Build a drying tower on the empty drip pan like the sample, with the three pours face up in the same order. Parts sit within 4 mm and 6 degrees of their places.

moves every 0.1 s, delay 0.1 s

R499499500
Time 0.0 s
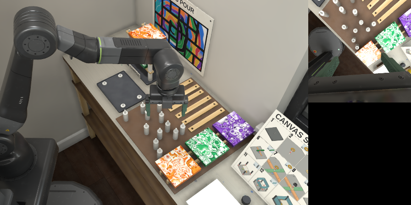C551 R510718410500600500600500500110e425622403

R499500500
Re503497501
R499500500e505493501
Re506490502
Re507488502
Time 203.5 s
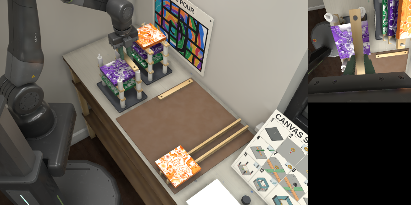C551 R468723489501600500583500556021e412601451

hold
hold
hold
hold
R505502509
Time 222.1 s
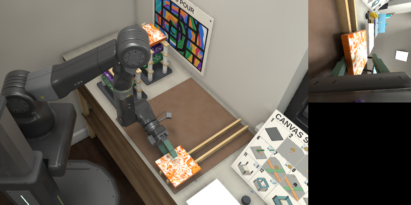C551 R518767393555534424520406472061e483657430

R499500501500500500497
hold
R499499500500500500497
R499499500
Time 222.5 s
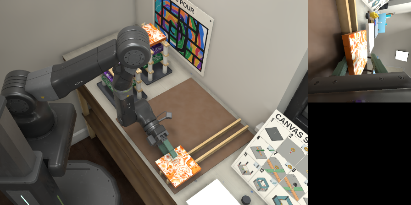C551 R518768393555534424520406472055e483657430

R499499500500500499497
hold
R499500500500500500497
hold
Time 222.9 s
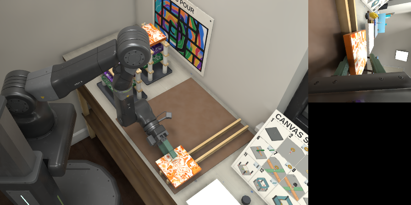C551 R518767393555534424520406472049e483657430

R500499501500500500497
hold
R499499500500500500497
hold
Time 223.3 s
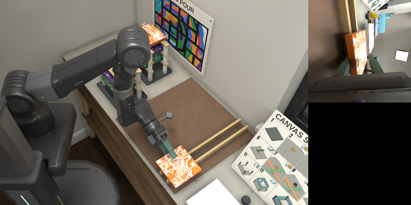C551 R519767393555534424520406472043e483657430

R499499500500500500497
hold
R499500501500500500497
hold
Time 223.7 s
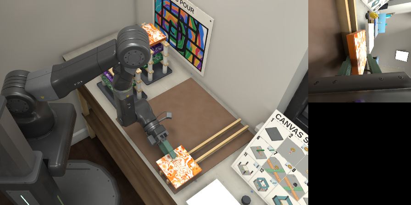C551 R518767393555534424520406472037e483657430

R499499500500500500497
R499499500
R499499500500500500497
hold
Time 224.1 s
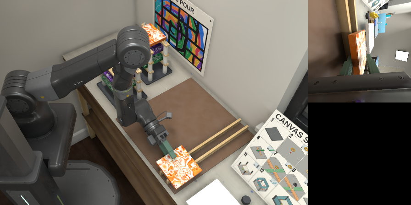C551 R518767393555535424520406472031e483657430

R499500500500500500497
hold
R499499501500500499497
hold
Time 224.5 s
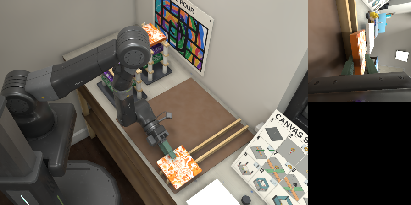C551 R518768393555535424520406472025e483657430

R499499500500500500497
hold
R500500500500500500497
hold
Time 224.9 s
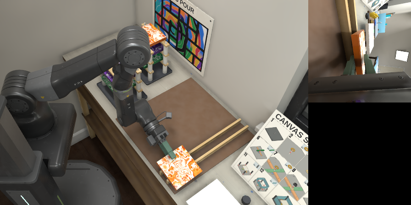C551 R518767393555534424520406472019e483657430

R499499501500500500497
hold
R499500500500500500497
R499500500
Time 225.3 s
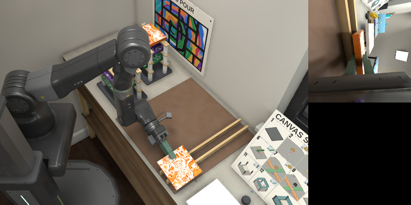C551 R518767393555534424520406472016e483657430

R499500500500500500497
R499500500500500500497
R499500500501500500497
R499500500501500500497
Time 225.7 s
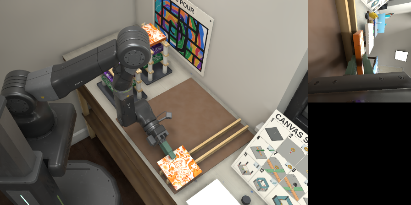C551 R518767393555534424520406473015e483657430

R499500500500500500497
R499500500500500501497
hold
R499500501501500500497
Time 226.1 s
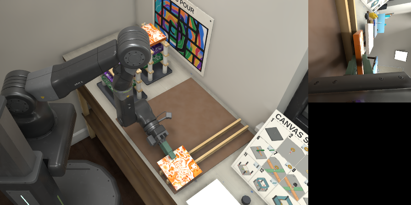C551 R518767393555534424520406473014e483657430

hold
hold
R499485501501500501497
R499471501
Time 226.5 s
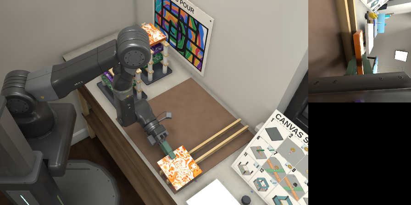C551 R518767393555534424520406473014e482655430

R498470500501500500497
R499477500
R500486500
hold
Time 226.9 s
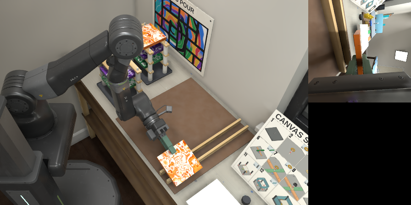C551 R518755393555535424520406472012e477645429

hold
hold
R495485507497500498500
R490470514495500496500
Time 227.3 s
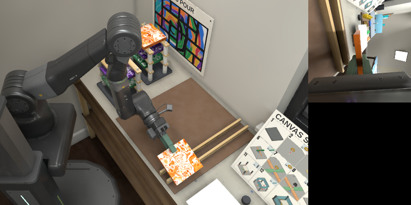C551 R518753394555533424519406473012e476643431

R487460520493500495500
R486455522492500495500
R486453524492501495500
R485454524492501494500
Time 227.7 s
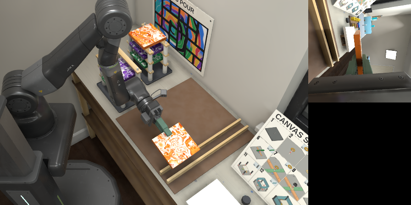C551 R512734404557521421512402483012e466632442

R483458527492500494500
R480461531493500495500
R478466535494500496500
R476472538495500496500
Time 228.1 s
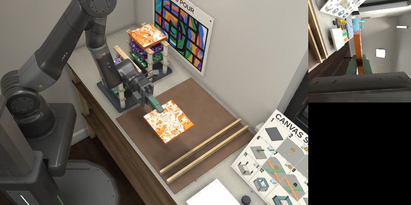C551 R504717417559508419505400493012e453624454

R475479540496501497500
R474485542497501498500
R474491543498500498500
R473496544498500499500
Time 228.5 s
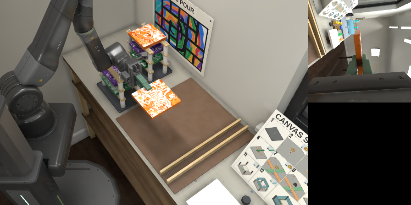C551 R493710436558503419501400498012e439621469

R473500544
R473503544
R473503543500501499500
R473503543
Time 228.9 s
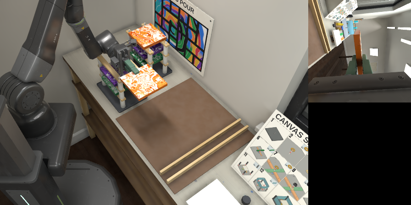C551 R481711456558501419501400499012e427624484

R473503543
R473503543
R473503543
R473502543
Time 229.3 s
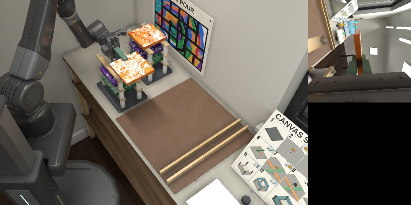C551 R469712476558501418501400499012e414628495

R472502543
R473504542
R477508536
R482513529
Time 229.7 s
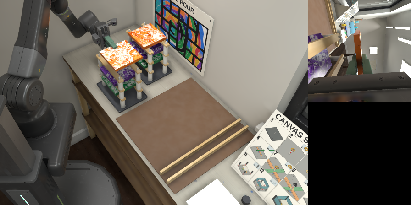C551 R457715494558501418500400499012e404634503

R489517517
R495517507
R499511500
hold
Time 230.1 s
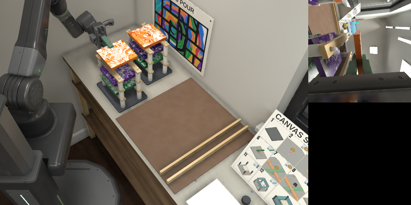C551 R454722499558501418501400499012e402641509

hold
hold
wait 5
R500510498
R500520498
